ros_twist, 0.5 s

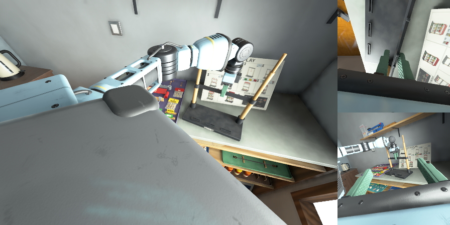R 362 -366 293, 40 90 18, 91 -40 -1, 101. L 618 259 187, 2 -3 -100, 93 38 1, 20. Base. Head 50 47. Camera 86 61 575, 43 52 -74, 77 -64 0

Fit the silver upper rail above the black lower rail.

right_twist: {linear: {x: 0.000, y: 0.000, z: 0.000}, angular: {x: 0.00, y: 0.00, z: 0.00}}
right_gripper: {position: 0.101}
left_twist: {linear: {x: -0.005, y: 0.001, z: 0.061}, angular: {x: 0.00, y: 0.00, z: 0.00}}
left_gripper: {position: 0.020}
cmd_vel: {linear: {x: 0.000, y: 0.000}, angular: {z: 0.000}}
head: {pan: 0.00, tilt: 0.00}
